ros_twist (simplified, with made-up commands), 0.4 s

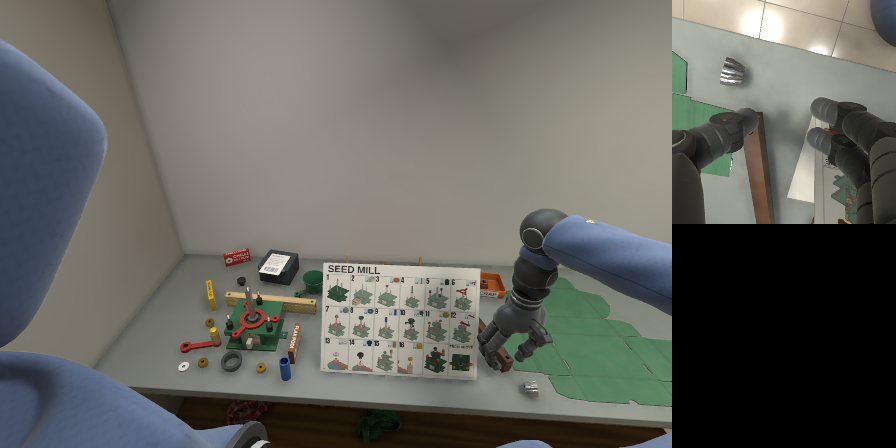R 582 -558 116, -3 -4 -100, -28 96 -3, 46, tips 0 -35 177, 15 33 178, -15 33 178. Base. Camera 10 -239 798, 84 16 -51, 19 -98 -1

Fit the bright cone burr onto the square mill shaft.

twist: {linear: {x: -0.004, y: -0.052, z: -0.032}, angular: {x: -0.07, y: 0.08, z: 0.65}}
gripper: {position: 0.047}
thumb: {thumb_x: 0.000, thumb_y: 0.000, thumb_z: 0.000}
index: {index_x: 0.000, index_y: 0.000, index_z: 0.000}
middle: {middle_x: 0.000, middle_y: 0.000, middle_z: 0.000}
cmd_vel: {linear: {x: 0.000, y: 0.000}, angular: {z: 0.000}}
